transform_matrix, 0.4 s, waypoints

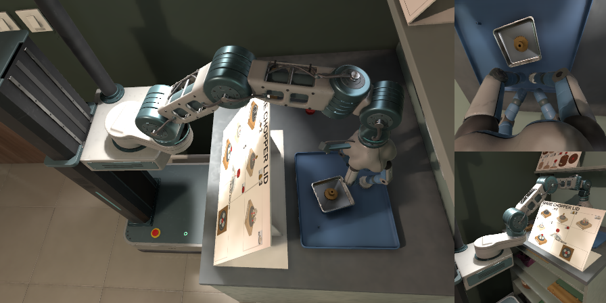R 726 -174 92, 9 -5 -99, 69 72 3, 29, tips 0 -24 158, 23 0 157, 0 24 157, -24 0 157. Base. Camera 495 -516 828, -14 48 -86, 99 5 -13
matrix: -0.713 0.695 0.094 0.726 0.693 0.719 -0.054 -0.174 -0.105 0.027 -0.994 0.092; gripper: 0.029; thumb: 0.000 -0.024 0.158; index: 0.023 0.000 0.157; middle: 0.000 0.024 0.157; ring: -0.024 0.000 0.157
base: 0.000 0.000 0.000

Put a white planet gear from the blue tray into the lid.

matrix: -0.592 0.800 0.101 0.755 0.803 0.596 -0.017 -0.164 -0.074 0.071 -0.995 0.085; thumb: 0.000 -0.025 0.158; index: 0.024 0.000 0.157
